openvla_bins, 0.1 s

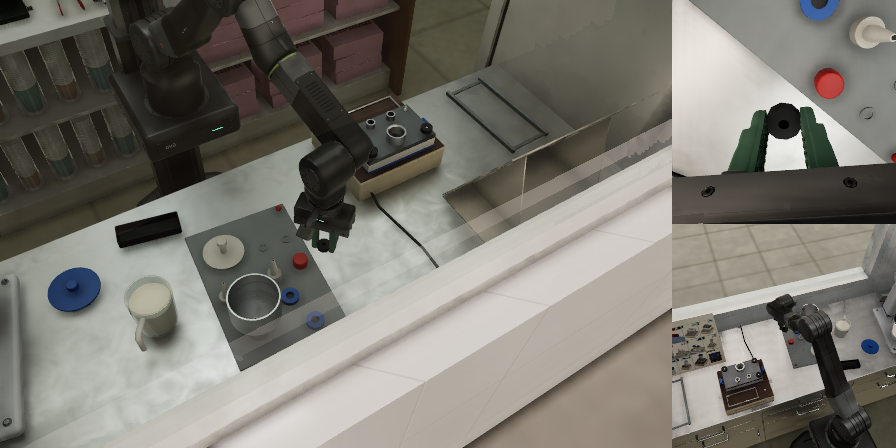R -24 40 1214, -3 61 80, -95 -27 17, 26. Base. Camera 1099, 3 -60 -80

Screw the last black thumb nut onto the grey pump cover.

137 108 132 129 109 103 0 128 128 128
